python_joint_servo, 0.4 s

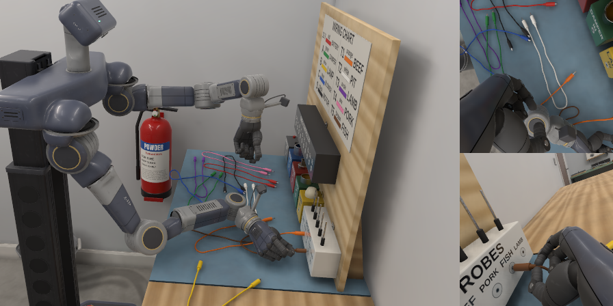R joints -3 39 -43 55 126 85 -25, 670 -169 42, 88 -19 -43, -8 -96 25, 0, tips 17 42 106, 18 58 108, 6 45 63, -10 43 56, -22 42 51. L joints 12 92 -68 66 84 -110 159, 546 22 222, 16 -60 -79, 21 -76 62, 10, tips 18 -29 107, 18 -64 108, 6 -43 74, -10 -41 66, -21 -39 59. Torso joints 559. Base. Camera 468 -1156 786, 0 91 -41, 100 3 7
right.servo_j([-0.056, 0.672, -0.758, 0.968, 2.204, 1.490, -0.435])
right.gripper.move(0.000)
right.move_thumb(0.017, 0.042, 0.106)
right.move_index(0.018, 0.058, 0.108)
right.move_middle(0.006, 0.045, 0.063)
right.move_ring(-0.010, 0.043, 0.056)
right.move_little(-0.022, 0.042, 0.051)
left.servo_j([0.212, 1.613, -1.180, 1.161, 1.459, -1.927, 2.776])
left.gripper.move(0.010)
left.move_thumb(0.018, -0.029, 0.107)
left.move_index(0.018, -0.064, 0.108)
left.move_middle(0.006, -0.043, 0.074)
left.move_ring(-0.010, -0.041, 0.066)
left.move_little(-0.021, -0.039, 0.059)
torso.move(0.559)
base.move(0.000, 0.000, 0.000)

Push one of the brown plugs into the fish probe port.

right.servo_j([-0.068, 0.693, -0.751, 0.933, 2.211, 1.477, -0.427])
right.move_thumb(0.021, 0.059, 0.094)
right.move_index(0.022, 0.040, 0.097)
right.move_middle(0.006, 0.044, 0.063)
right.move_ring(-0.010, 0.042, 0.056)
right.move_little(-0.021, 0.041, 0.052)
left.servo_j([0.211, 1.613, -1.181, 1.157, 1.458, -1.926, 2.773])
left.move_thumb(0.018, -0.029, 0.106)
left.move_index(0.018, -0.064, 0.107)
left.move_ring(-0.010, -0.041, 0.065)
